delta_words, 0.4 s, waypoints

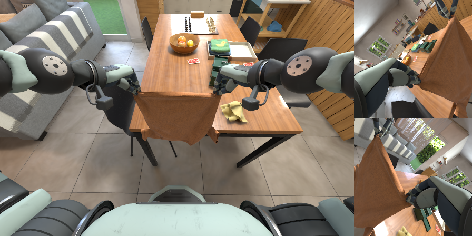R 125 271 288, -18 97 19, -47 -25 84, 0, tips 12 35 104, 18 42 105, 3 41 106, -11 39 102. L -127 272 289, 18 97 19, -45 25 -86, 0, tips 13 -36 105, 19 -45 106, 3 -39 105, -10 -38 102. Base. Head 0 55. Camera 1321, 0 82 57, 100 0 0

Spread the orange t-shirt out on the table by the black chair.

R right 3 down 36 away 27 tipaway 2 cw 1 tipleft 1t505533480i497477487m501487492r500500500 L right 2 down 36 away 29 tipaway 2 cw 1 tipright 1t505459475i496528485m501512493r500500500 B500500500
